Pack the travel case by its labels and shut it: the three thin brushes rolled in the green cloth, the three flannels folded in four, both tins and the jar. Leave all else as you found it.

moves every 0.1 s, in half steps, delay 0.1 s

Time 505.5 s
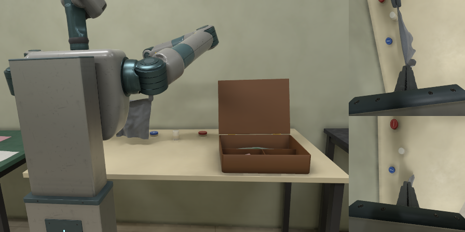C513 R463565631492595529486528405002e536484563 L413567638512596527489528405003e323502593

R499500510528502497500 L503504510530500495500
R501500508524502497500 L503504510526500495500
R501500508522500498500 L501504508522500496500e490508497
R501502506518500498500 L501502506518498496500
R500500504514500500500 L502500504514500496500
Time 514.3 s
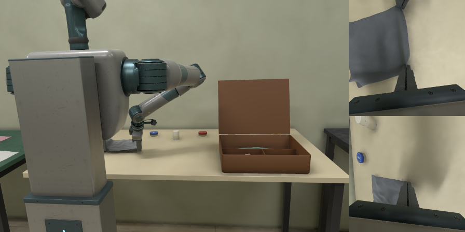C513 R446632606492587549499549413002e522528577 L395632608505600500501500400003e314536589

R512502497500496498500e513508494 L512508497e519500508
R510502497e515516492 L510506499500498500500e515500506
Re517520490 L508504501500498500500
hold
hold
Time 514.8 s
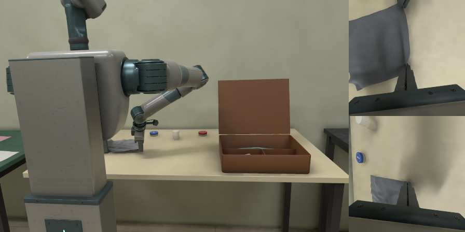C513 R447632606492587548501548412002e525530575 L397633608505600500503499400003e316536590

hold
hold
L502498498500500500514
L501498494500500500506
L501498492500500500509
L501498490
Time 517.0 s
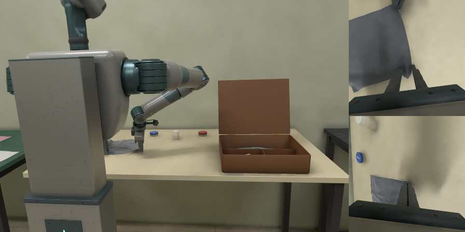C513 R447632606492587548501548413002e525530575 L398634604505600500503500400034e316537590

R501486490498498498500 L498474498
R500478484494498499522 L496460504498498500500
R500464484486498500500 L494452517
R501456488476498499504 L489450529
R498448500470498497500 L484454540500498502500
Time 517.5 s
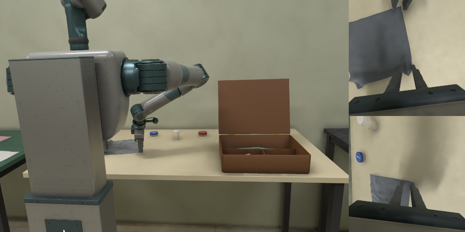C513 R448629604493589545502545411024e526527575 L397629605505600499504499400034e314534590

R495448511466496498500 L483458548500496502500
R489460531468496498500 L483470548
R485476550472496499503 L485482548
R485488564476496499500e458478517 L485490546500498502500
R485494568480498498500e458492517 L487496544
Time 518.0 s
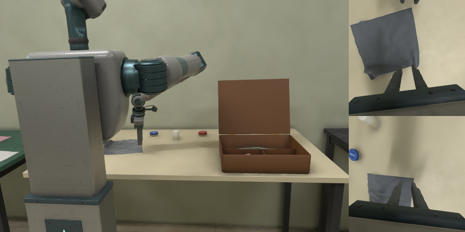C513 R446621608494597524505524403031e522513577 L394621614505600499506499400034e313529590

R487494566482498498500e458504517 L488496542500496502500
R487496562484498500500e458516517 L488498538
R490496555484498500500 L490496533
R489498549486498500504 L491498529
R491498543488498499500 L493496527
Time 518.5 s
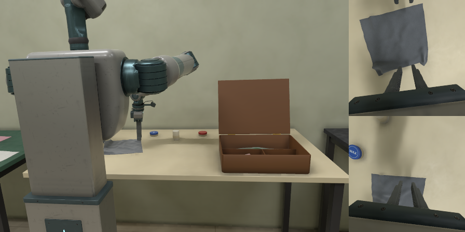C513 R443620623495599509507510401031e513513580 L391621623504600498508498400034e314529590

R492498535492498499500 L494496523502498502500
R495496529494498499500 L494496519
R496498523494498501500 L495498513
L499498508
R501498506498500500503
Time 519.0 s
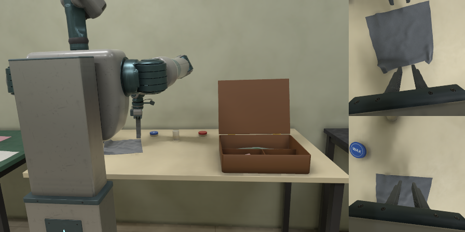C513 R442620631495600501509502400035e507517583 L389621629503600499508499400034e315529591

hold
R500496498502500500495 L502498498500500500500
hold
hold
hold
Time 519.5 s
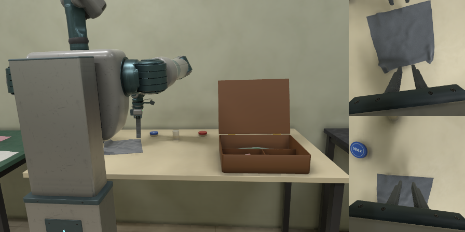C513 R441620632495600501509501400033e506517583 L389621629503600499508499400034e315529591

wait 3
L502496496
hold
hold
L502498498
hold
hold
R501498492500510500500 L501496506500508500500
R502498484498520500500 L500496514500518500500
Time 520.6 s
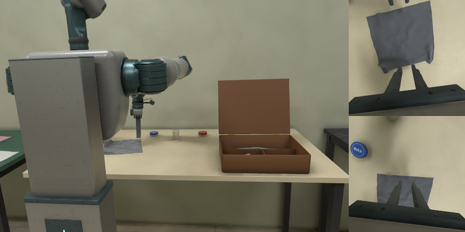C513 R441620631495600501507501400033e506517583 L389621629503600499508499400034e315529591

R501498474498530500500 L499494524500530498500
R503498470498534500500 L499494530502536498500e517496508
R502496466498538498500 L500492532502540498500
R500496464498542498500 L500492534502542500500
R496498462500544500500 L502494534502542500500
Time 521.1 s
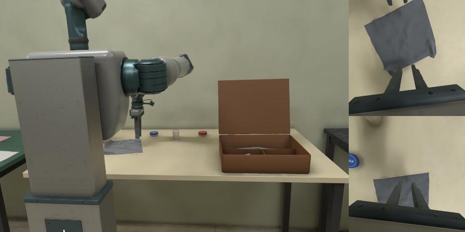C513 R441620626496600501485500401033e508515582 L389620635504600499485499401034e317528592

R490498463500544500500 L506496536502542500500
R484498464500542500500 L512498535500542500500
R480500464500542500500e484490504 L518498534500544500500
R478502462498544500500e482490504 L520500534500544500500
R476502462498544500500 L522500532502544500500
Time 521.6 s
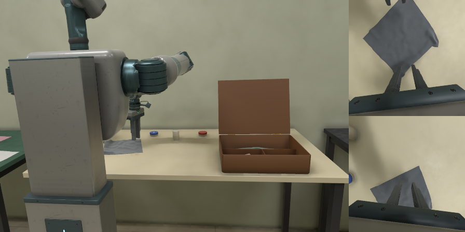C513 R438620618496600502452500412033e507512582 L391620644504600497452499412034e324529595

R476500464500544500500 L520500532502542500500
R476500464500542500500 L522500532502542500500
R474502465500542500500 L522502532500542500500
R472504467500544500500 L525504529500544500500
R469506471500544500500 L527506525500544500500
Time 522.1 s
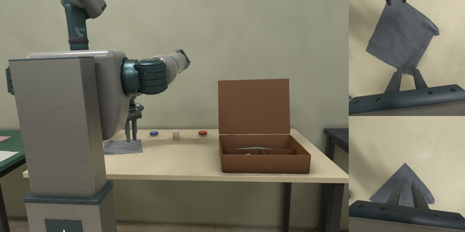C513 R433621612497600503429500430033e504510583 L395621650503600496429500430034e331530597

R465508476500544500500 L530508521502544500500
R462510480500542500500 L534510518502542502500
R462512480500542500500 L534512518502542502500
R464512482500542500500 L536512516502542500500
R466512482500540500500 L534512514500540500500
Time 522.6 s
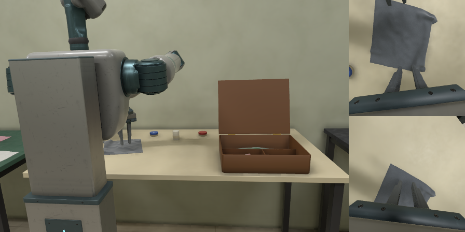C513 R425623607498600503410500456033e497511584 L402623655502600496410500456034e342533599

R468512483500536500500e462512506 L530510513500536500500
R470514485502532500500e468508504 L527512511500532500500
R477526488502526502500e470520505 L521524508502526500500
R483538490500520502500 L517538504502520500500
R489542493500514500500 L512542503502514500500
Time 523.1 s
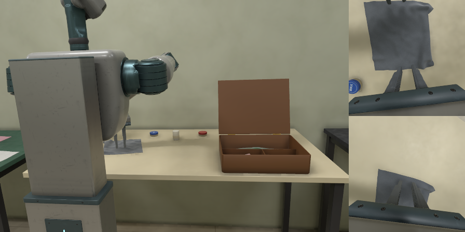C513 R419627605499600504402500479033e489513585 L407627658501600495402500479034e352536600

R493540495500508500500 L508540499
R498526498 L504526500
L502510498
hold
hold
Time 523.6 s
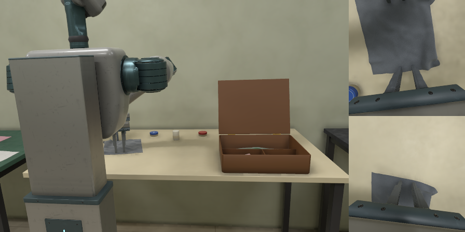C513 R418634604499600504401500484033e487518586 L409634659501600495401500483034e356540599

hold
hold
L500500498
R500500498 L500502498
R500502498 L502504496
L502506496
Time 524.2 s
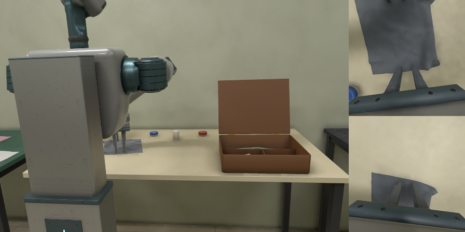C513 R418634604499600504401500484033e487518586 L409634659501600496401500483034e356540599

L502506496
R502500498 L500508496
R502502498
L500506496
R500502498500500500494 L500506496500502500493
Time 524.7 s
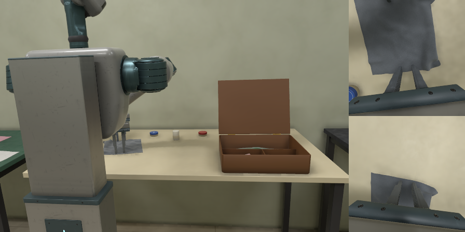C513 R418634604499600504401500484033e486519586 L409634659501600496401500483034e356541599

hold
R500502498 L500504496
hold
R502502498500500500497 L499504494498500500497
hold
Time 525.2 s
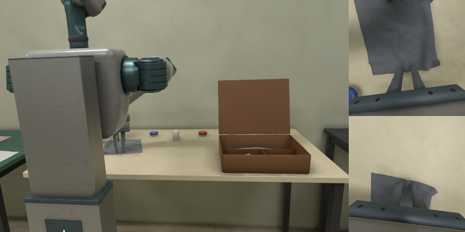C513 R418634604499600504401500484024e486519586 L409634659501600496401500484024e356541599

hold
hold
R502504498500500500495 L501506494500500500495
R502502498
L499504494
hold
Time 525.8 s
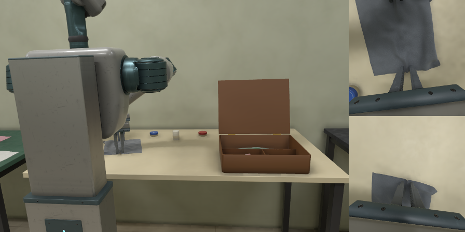C513 R418634604499600504401500484019e486519586 L409634659501600496401500484019e356541599

R502504498500500500496 L499504494498500500497
hold
R502502498
hold
R502502496502500500496 L501506494500500500495
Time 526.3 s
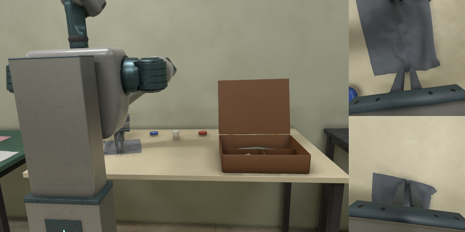C513 R418634604499600504401500484015e486519586 L409634659501600496401500484016e356541599

hold
hold
hold
R500504498500500500497 L499504494498500500497
hold
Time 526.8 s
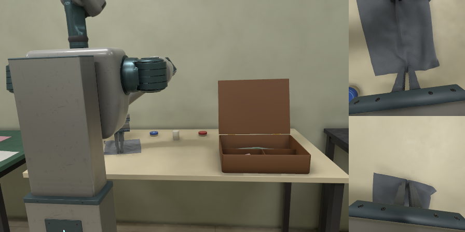C513 R418634604499600505401500484011e486519586 L409634659501600496401500484011e356540599

L499504494498500500503
R502502496 L499506494
R502502496500500500497 L499506494500500502497
hold
R502504498500500500505
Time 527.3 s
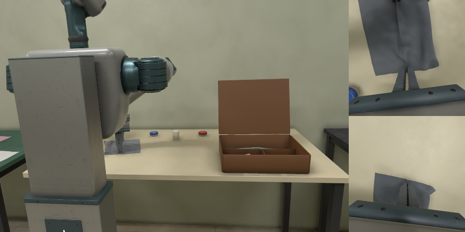C513 R418634604499600505401500484003e486519586 L409634658501600496401500484006e356540599

L500504496498500500504
R502502498500500500497 L500504496498500500497
L499506494
R502504496
hold
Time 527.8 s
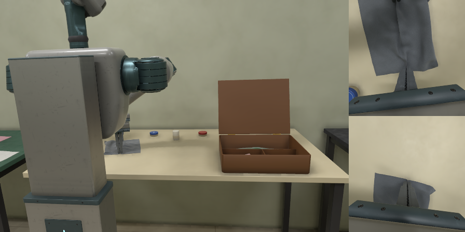C513 R418634604499600505401500484002e486519586 L409634658501600496401500484003e356540599

L499504494
R502502498500500500504 L499504494500500500504
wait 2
L500506496
R502504496
hold
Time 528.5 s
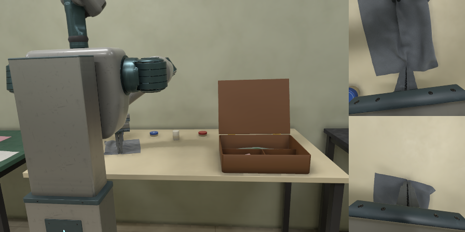C513 R418634604499600504401500484002e487519586 L409634658501600496401500484003e356540599

hold
R502490496 L500492496
R502474496 L500476496498500500500
R500454498 L500454496
R500436496 L500436496
